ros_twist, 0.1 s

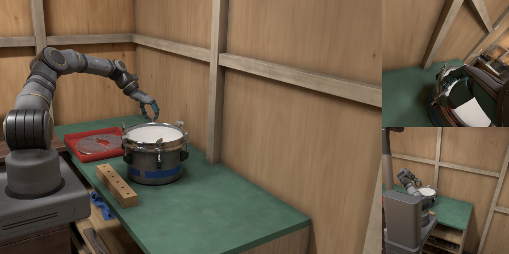R 538 277 181, 26 7 -96, 41 -91 5, 24, tips 7 21 104, 20 58 105, 6 58 106. Base. Camera -92 -998 618, 51 80 -32, 85 -53 2

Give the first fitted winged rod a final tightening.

twist: {linear: {x: -0.051, y: -0.037, z: 0.114}, angular: {x: 0.00, y: 0.01, z: 0.16}}
gripper: {position: 0.036}
thumb: {thumb_x: 0.015, thumb_y: -0.065, thumb_z: -0.007}
index: {index_x: 0.000, index_y: 0.067, index_z: 0.000}
middle: {middle_x: -0.003, middle_y: 0.063, middle_z: -0.001}
cmd_vel: {linear: {x: 0.000, y: 0.000}, angular: {z: 0.00}}
